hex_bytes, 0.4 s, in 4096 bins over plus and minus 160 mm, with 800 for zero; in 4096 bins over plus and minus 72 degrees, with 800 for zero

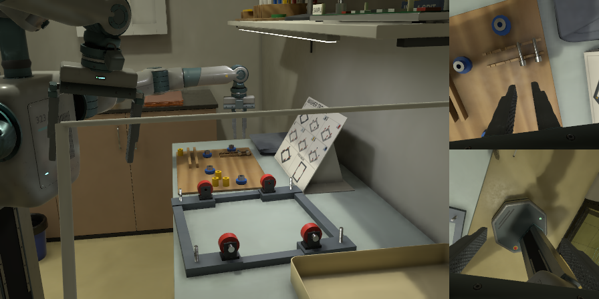R -256 239 779, -20 98 3, -91 -18 -36, 128. L 49 477 1771, -1 100 -2, 100 1 1, 26. Base. Camera 594, -1 29 96, 100 3 0

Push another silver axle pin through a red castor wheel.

8008008008008008000008CD8139D780D80579BCB7800800800
